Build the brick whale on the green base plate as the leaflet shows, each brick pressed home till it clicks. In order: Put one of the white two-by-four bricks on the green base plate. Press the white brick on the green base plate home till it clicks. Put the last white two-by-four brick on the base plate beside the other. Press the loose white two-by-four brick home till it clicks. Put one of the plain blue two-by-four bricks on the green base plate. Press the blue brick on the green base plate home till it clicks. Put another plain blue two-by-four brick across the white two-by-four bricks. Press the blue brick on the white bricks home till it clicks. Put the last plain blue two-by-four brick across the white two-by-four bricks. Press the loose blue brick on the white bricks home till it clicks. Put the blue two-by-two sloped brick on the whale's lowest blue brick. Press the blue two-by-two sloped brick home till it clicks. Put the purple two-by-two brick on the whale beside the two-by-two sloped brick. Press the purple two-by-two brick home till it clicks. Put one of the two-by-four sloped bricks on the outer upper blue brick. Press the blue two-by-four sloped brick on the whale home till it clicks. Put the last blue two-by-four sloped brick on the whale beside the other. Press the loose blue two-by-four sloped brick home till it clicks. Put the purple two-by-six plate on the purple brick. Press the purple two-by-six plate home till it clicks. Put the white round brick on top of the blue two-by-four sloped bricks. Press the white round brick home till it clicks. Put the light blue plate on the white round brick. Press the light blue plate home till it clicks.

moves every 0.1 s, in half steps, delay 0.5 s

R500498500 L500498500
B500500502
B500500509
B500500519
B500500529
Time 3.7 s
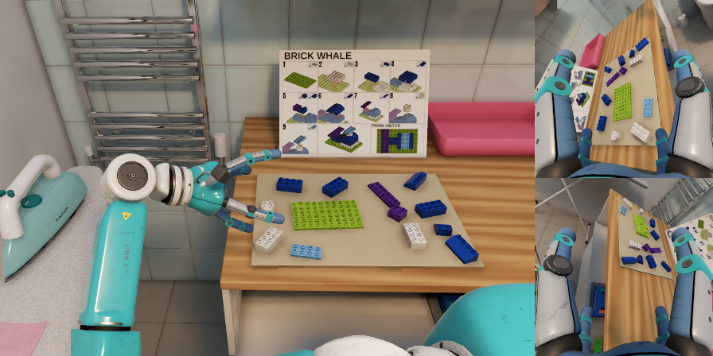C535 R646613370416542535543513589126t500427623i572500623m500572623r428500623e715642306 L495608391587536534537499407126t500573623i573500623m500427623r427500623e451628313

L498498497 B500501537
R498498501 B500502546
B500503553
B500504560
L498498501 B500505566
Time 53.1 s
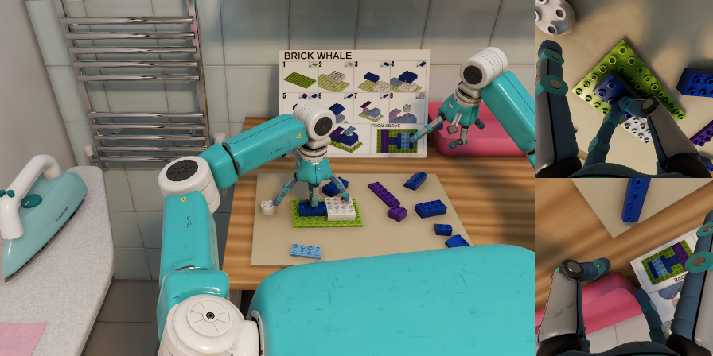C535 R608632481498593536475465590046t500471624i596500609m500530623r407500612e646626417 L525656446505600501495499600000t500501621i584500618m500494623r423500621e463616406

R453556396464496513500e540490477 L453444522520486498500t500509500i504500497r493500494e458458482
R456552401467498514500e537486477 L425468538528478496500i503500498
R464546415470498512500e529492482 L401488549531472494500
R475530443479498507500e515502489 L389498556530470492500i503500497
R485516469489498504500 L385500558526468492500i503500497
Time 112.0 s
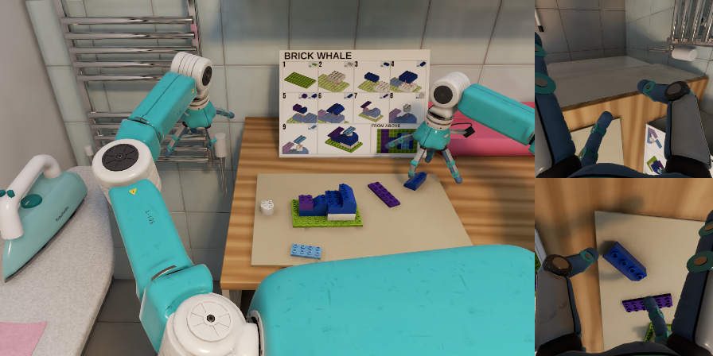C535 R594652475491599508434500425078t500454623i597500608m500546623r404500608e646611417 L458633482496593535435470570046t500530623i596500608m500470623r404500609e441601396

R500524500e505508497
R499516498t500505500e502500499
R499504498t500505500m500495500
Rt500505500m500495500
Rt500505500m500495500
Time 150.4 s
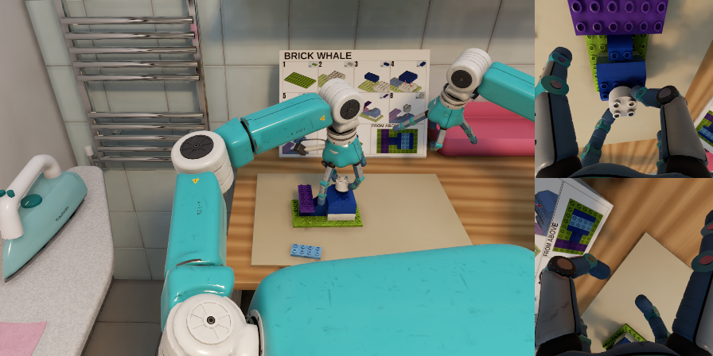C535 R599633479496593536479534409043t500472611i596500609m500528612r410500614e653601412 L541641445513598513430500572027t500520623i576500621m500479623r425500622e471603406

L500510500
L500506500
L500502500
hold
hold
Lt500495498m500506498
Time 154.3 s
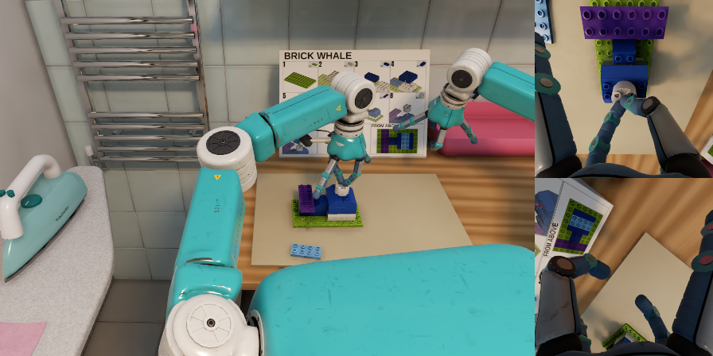C535 R599633479496593536479535409043t500472611i596500609m500528612r410500614e653601412 L541641445501600500430500572000t500504623i594500611m500496622r407500611e481601405

Li494500503r506500503
L498520501i495500503r505500503
L500514500
L499498498t500493496i501500500m500508496r499500500
L499476498t500506499i507500496m500494500r493500495
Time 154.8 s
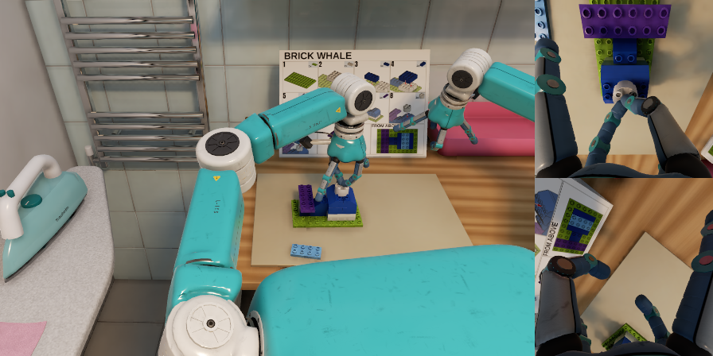C535 R599633479496593536479535409043t500472611i596500609m500528612r410500614e653601412 L541642445501600501430500572000t500504623i586500617m500497621r414500617e481601405

R502492499 L499458498501500502500t500521502i513500491m500479502r490500493
R501486497 L496452500504500500500t500521500i512500491m500475501r486500489
R494484494 L481464511512500498500t500519500i508500494r489500492
R484484488498500501500 L456482525520500495500t500510499i506500495
R464486472497498504500 L430494539527500494500r496500497
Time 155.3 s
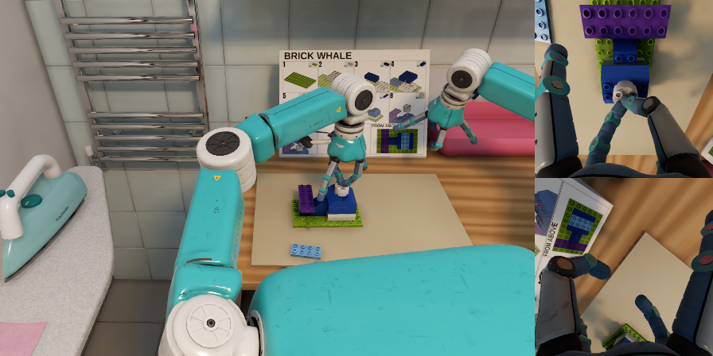C535 R599633479496593536479534408043t500472611i596500609m500528612r410500614e653601412 L541641445501600500430501572000t500505623i581500620m500496622r419500620e482600405

R440492451496498505500 L410498553530500492500i502500498
R420496435495498507500 L398498560530500492500
R408496426493498508500e474488510 L395500562527500494500i502500498
R403498421493500508500 L395500562520500495500
R402498420495500507500 L395498562512500500500i503500497
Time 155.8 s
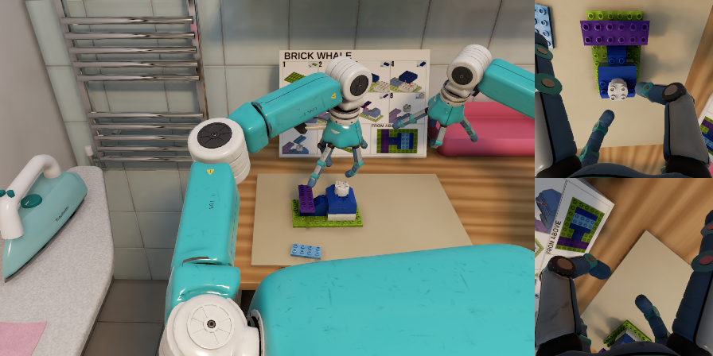C535 R598630478495593536479534408043t500472611i596500609m500528612r410500614e652600412 L536633448502600509430495571042t500528623i594500610m500473623r405500609e476596404

R403498421495498507500 L394498564505500504500
R403498421495498503500 L397496565501498506500
R402498420493500499500 L403496559502498508500
R400498421489500497500 L412498552502498508500i503500497
R401506422483500494500e396484510 L436498538501498506500
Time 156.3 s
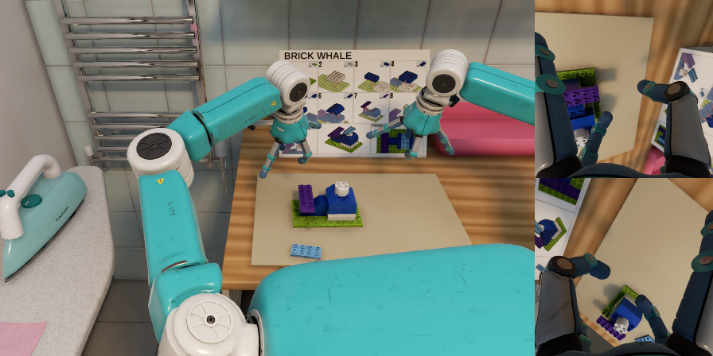C535 R573630458488594531478528406043t500472611i596500609m500528612r410500614e643597416 L507633466508594534429481568046t500530623i594500610m500471623r403500608e450600400

R401518422479500491500e390488504 L464496522500500504500
R401534422480500488500 L484496509502500503500
R403552421480498488500 L497496502
R415564431481498490500
R434568448483500491500
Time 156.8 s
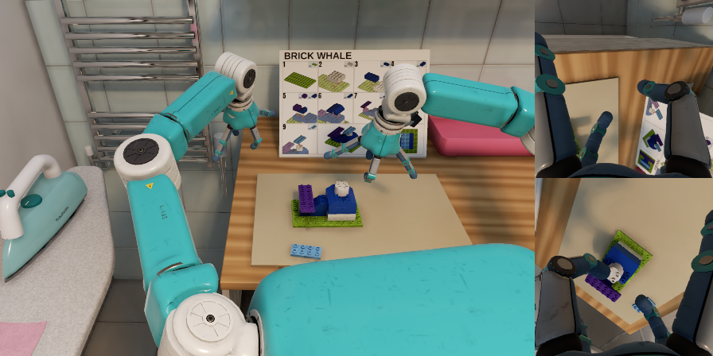C535 R549630439487596525478522405043t500472611i596500609m500528612r410500614e627595420 L482633481503594535430477567046t500530623i594500610m500471623r403500608e449601400

R458566466488500495500
R480558484494500497500
R495544496497500499500
R499524498
R502508499
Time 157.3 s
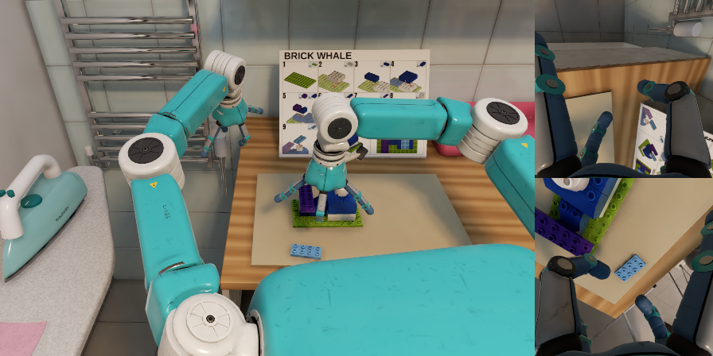C535 R523642418497600506480506402043t500472611i596500609m500528612r410500614e597597419 L477633484500593536430475567046t500530623i594500610m500471623r403500608e450601400

R500500500
hold
hold
hold
R502506499
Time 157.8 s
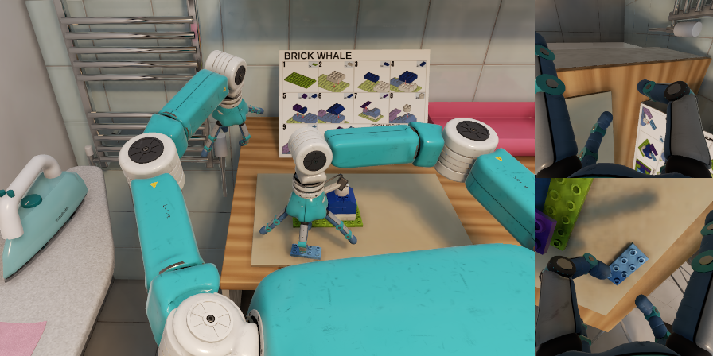C535 R518656413500600500480500402043t500472611i596500609m500528612r410500614e590606419 L477633484500593536430474567046t500530623i594500610m500471623r403500608e450601400

R502516499500498500500
R503528501
R502536499501498502500t500505500m500495500r494500495e502516503
R502532499t500506500
R502520499m500495500r494500495
R500508500t500504500m500494500
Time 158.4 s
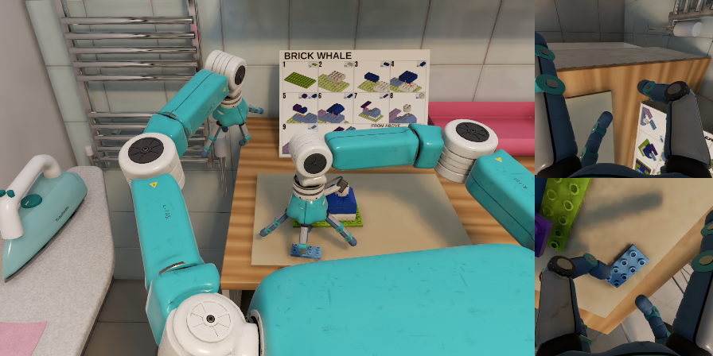C535 R518657413500600500480500402043t500472611i596500609m500528612r410500614e590606419 L477633484500593536430474567046t500530623i594500610m500471623r403500608e450601400

R499502498t500503500m500495500
Rt500503500m500494500
Rt500503500m500494500
Rt500500499i500500501m500497498
Rt500502497i496500503m500495496r503500503
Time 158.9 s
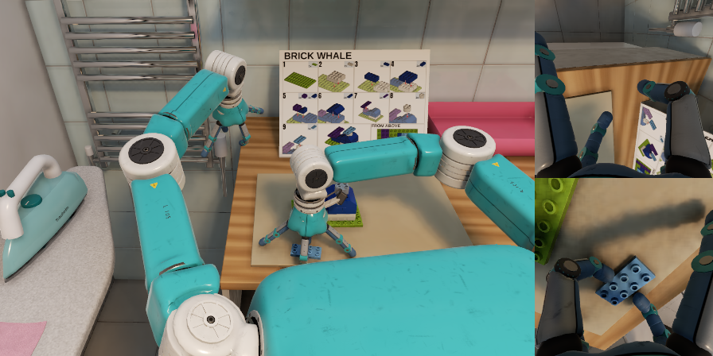C535 R518665413500600501481501402033t500477611i596500609m500524612r405500610e591610420 L477633484500593536430475567046t500530623i594500610m500471623r403500608e450601400

Ri495500504r506500505
Rt500504498i493500506m500494497r507500505
Ri496500503r506500505
Rr505500504
R500492500i498500501r506500504
R500482500i497500502r503500502
